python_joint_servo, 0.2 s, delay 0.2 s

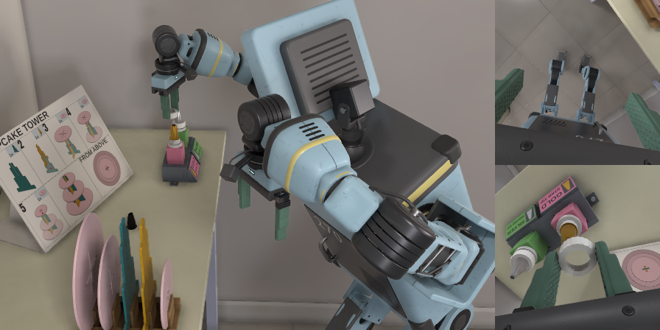R joints -65 63 118 97 95 -115 -142, 190 -674 216, 0 1 -100, 83 56 0, 38. L joints 154 21 -81 100 -52 103 -93, 363 47 344, 0 0 -100, 0 -100 0, 110. Torso joints 391. Base. Camera 969 937 1096, -47 -72 -51, -84 54 0
right.servo_j([-1.129, 1.091, 2.056, 1.701, 1.665, -2.012, -2.484])
right.gripper.move(0.038)
left.servo_j([2.689, 0.358, -1.414, 1.752, -0.906, 1.797, -1.620])
left.gripper.move(0.110)
torso.move(0.391)
base.move(0.000, 0.000, 0.000)

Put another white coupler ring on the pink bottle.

right.servo_j([-1.071, 1.042, 1.958, 1.719, 1.629, -1.965, -2.855])
right.gripper.move(0.035)
left.servo_j([2.695, 0.357, -1.411, 1.747, -0.904, 1.801, -1.621])
torso.move(0.389)
